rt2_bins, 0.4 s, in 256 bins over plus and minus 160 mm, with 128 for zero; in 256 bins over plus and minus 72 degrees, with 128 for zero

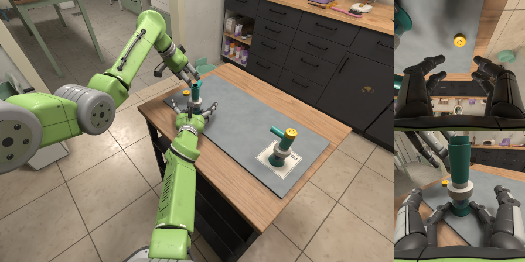R 557 297 46, 72 66 -21, 68 -73 -1, 126, tips 18 -78 145, 18 74 147, -18 29 150, -18 -24 150. L 624 415 85, 50 -2 -87, 4 100 0, 53, tips 19 34 146, 18 -35 147, -18 -34 146, -18 34 147. Base. Camera 211 -125 528, 43 51 -75, 76 -65 0

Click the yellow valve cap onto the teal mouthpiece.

0 128 128 128 128 128 128 0 128 128 128 128 128 128 128 128 128 128 128 128 128 128 120 128 128 128 148 128 128 128 128 128 128 128 128 128 128 128 128 128 128 128
